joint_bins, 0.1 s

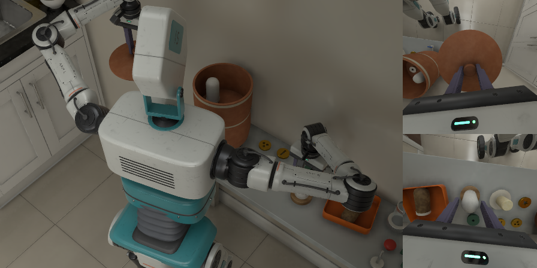R joints 77 85 -97 123 -102 74 -122, 328 -377 95, -1 0 -100, 31 95 0, 66. L joints 128 55 -107 94 112 -103 39, 446 314 382, 0 0 -100, 0 100 0, 37. Torso joints 368. Base. Camera -755 -509 1596, 58 28 -76, 40 -92 -3

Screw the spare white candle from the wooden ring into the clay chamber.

128 128 128 128 128 128 128 132 128 128 128 128 128 128 128 1 128 128 128 128
